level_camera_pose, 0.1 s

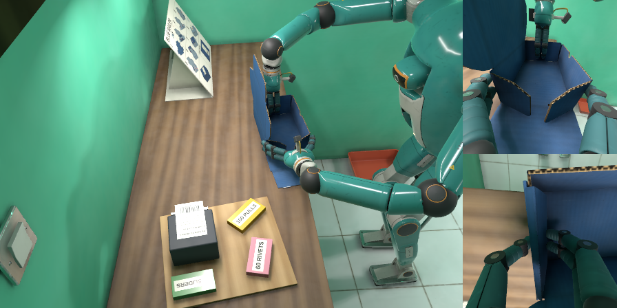R 98 873 1186, 1 100 -2, 14 -2 -99, 17, tips 0 -17 146, 12 17 146, -12 18 147. L 136 856 970, -18 23 96, 98 -2 19, 126, tips 0 80 142, 12 -81 143, -12 -79 144. Base. Camera 907, -4 68 73, 100 6 0
R524718546501600498514498401017t500500500i500500500m500500500 L534714493482523596598498519126t500500500i500500500m500500500 B500500500

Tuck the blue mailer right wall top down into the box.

R525718546501600498514498401001t500506498i500500501m500499500 L534714493483523596598498518126t500508495i500494496m500493496
